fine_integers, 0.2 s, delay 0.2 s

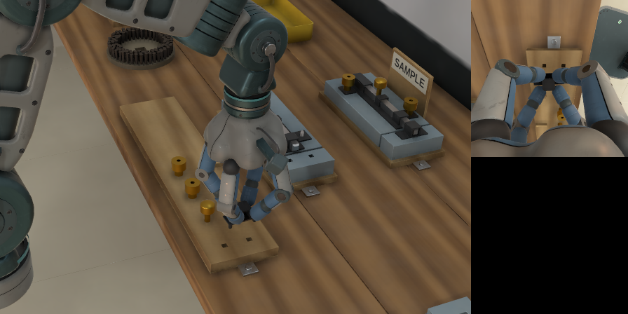R 504 8 59, 0 0 -100, -85 52 0, 22, tips 0 -22 155, 19 0 155, 0 20 155, -22 0 155. Base. Camera 335 -836 730, 15 81 -57, 99 -16 3
50427,850,5862,-15345,27362,17,2246,0,-2181,15500,1928,0,15515,0,1965,15522,-2151,0,15532,0,0,0

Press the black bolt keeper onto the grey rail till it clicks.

56199,8305,8685,-15374,27396,16,783,0,-22,14250,-1259,0,13322,0,-1213,13336,1180,0,13198,-1,0,1
